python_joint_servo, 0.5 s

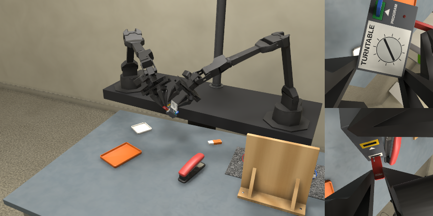R joints 46 33 63 15 44 40, 479 21 201, 32 59 -74, -10 80 60, 11. L joints 49 15 97 17 23 -101, 409 30 184, 38 -62 -68, 52 -47 72, 44. Camera 1488 631 773, -76 -47 -45, -51 86 -2
right.servo_j([0.809, 0.573, 1.094, 0.257, 0.769, 0.698])
right.gripper.move(0.011)
left.servo_j([0.858, 0.263, 1.687, 0.300, 0.397, -1.764])
left.gripper.move(0.044)

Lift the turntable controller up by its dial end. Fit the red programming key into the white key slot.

right.servo_j([0.811, 0.574, 1.094, 0.259, 0.769, 0.685])
right.gripper.move(0.001)
left.servo_j([0.857, 0.263, 1.686, 0.301, 0.405, -1.742])
left.gripper.move(0.034)
